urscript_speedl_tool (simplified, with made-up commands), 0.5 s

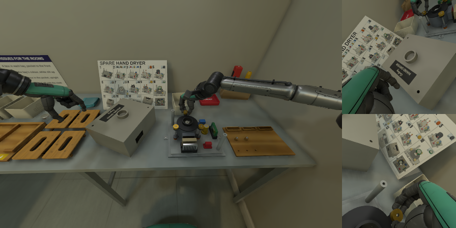R 77 375 443, -1 100 -2, -56 1 83, 15, tips 10 31 124, 23 61 125, 5 62 125, -10 43 56, -22 42 51. L -375 287 328, 1 100 0, -67 1 -74, 39, tips 15 -9 124, 15 -84 126, 7 -43 74, -10 -40 66, -22 -39 60. Base. Camera 481, 0 66 75, 100 0 0

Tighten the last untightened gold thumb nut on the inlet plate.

right: speedl(in_tool([-0.003, 0.002, 0.000, -0.01, -0.03, 0.42]), a=5)
right: rq_move(254)
right: set_thumb([0.005, 0.000, 0.000])
right: set_index([0.000, 0.000, 0.000])
right: set_middle([0.000, -0.002, 0.000])
right: set_ring([0.000, 0.000, 0.000])
right: set_little([0.000, 0.000, 0.000])
left: speedl(in_tool([0.000, 0.000, 0.000, 0.00, 0.00, 0.00]), a=5)
left: rq_move(150)
left: set_thumb([0.000, 0.000, 0.000])
left: set_index([0.000, 0.000, 0.000])
left: set_middle([0.000, 0.000, 0.000])
left: set_ring([0.000, 0.000, 0.000])
left: set_little([0.000, 0.000, 0.000])
set_base([0.000, 0.000, 0.000])
